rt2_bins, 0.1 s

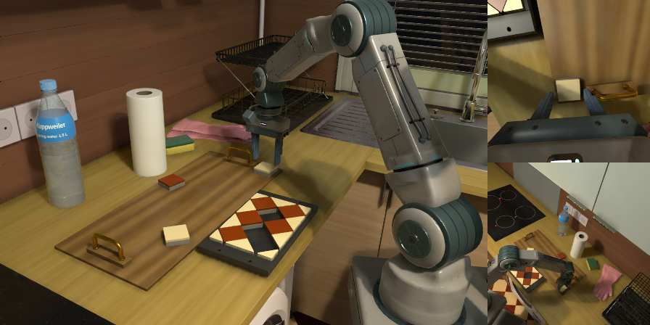R 382 -435 52, 0 0 -100, 91 -42 0, 58. Base. Camera 320 667 559, 10 -90 -43, -99 -12 2

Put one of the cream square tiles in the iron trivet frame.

0 127 127 123 128 128 128 121 128 128 128
